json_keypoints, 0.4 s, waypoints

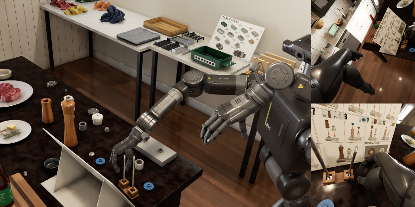R 657 -72 65, 1 31 -95, 100 -1 0, 18, tips 15 30 125, 24 63 125, 6 63 125, -10 40 66, -22 39 59. L 399 279 490, 0 0 -100, -100 0 0, 96, tips 15 12 123, 21 -106 124, 4 -106 125, -13 -107 122, -28 -104 102. Base. Camera 739 1015 1056, -16 -84 -52, -99 14 7
{"right": {"points": [656.0, -109.1, 178.8, 637.9, -71.9, 64.6, 675.9, -72.3, 64.8], "thumb": [14.9, 30.3, 124.7], "index": [23.9, 63.4, 125.2], "middle": [6.0, 63.3, 125.4], "ring": [-10.1, 40.0, 65.9], "little": [-21.6, 39.2, 59.2]}, "left": {"points": [398.7, 278.7, 610.5, 340.7, 278.6, 490.5, 456.7, 278.7, 490.5], "thumb": [15.0, 12.0, 123.1], "index": [21.1, -105.7, 124.2], "middle": [4.0, -106.2, 125.3], "ring": [-12.6, -106.9, 121.5], "little": [-28.2, -104.4, 102.2]}, "base": [0.0, 0.0, 0.000]}

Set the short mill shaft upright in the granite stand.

{"right": {"points": [649.1, -84.9, 180.2, 630.2, -47.2, 66.3, 668.2, -47.9, 66.1], "thumb": [14.8, 30.4, 124.8], "index": [23.9, 63.5, 125.3], "middle": [6.0, 63.4, 125.3], "ring": [-10.2, 39.6, 65.9], "little": [-21.4, 39.2, 59.2]}, "left": {"points": [398.8, 278.8, 610.5, 340.8, 278.7, 490.4, 456.8, 278.9, 490.5]}, "base": [0.1, 0.0, 0.000]}
